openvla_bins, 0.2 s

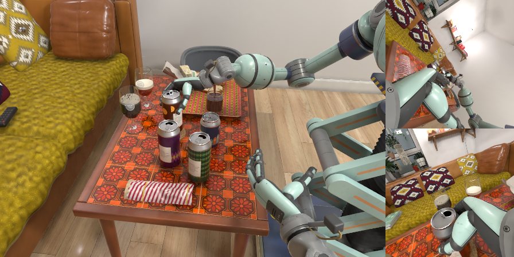R -78 -76 977, -51 85 -10, -75 -38 54, 57, tips 15 4 125, 21 74 125, 5 78 124, -12 77 121. L 195 74 628, 44 -59 68, 90 27 -36, 96, tips 15 12 123, 21 -104 125, 4 -106 126, -13 -107 122. Camera 641, 1 -80 -60

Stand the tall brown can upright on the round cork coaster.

127 129 128 127 127 129 113 129 129 129 128 128 128 128 128 129 128 128 128 128 128 128 128 128 128 255 128 128 128 128 128 128 128 128 128 128 128 128
